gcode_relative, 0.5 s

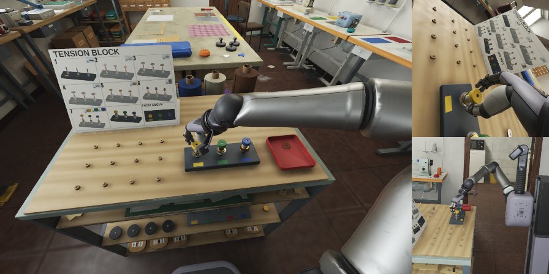R 453 -20 92, 0 0 -100, 76 65 1, 38, tips 13 14 105, 20 64 106, 5 65 106, -8 34 53. Base. Head -7 47. Camera 130 -11 472, 68 -8 -73, -12 -99 0

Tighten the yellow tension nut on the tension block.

G91 G1 X6.0 Y25.0 Z1.4 A0.0 B0.0 C0.0 S37.7
M100 (thumb) 0.1 0.9 0.0
M100 (ring) 0.0 0.2 1.0
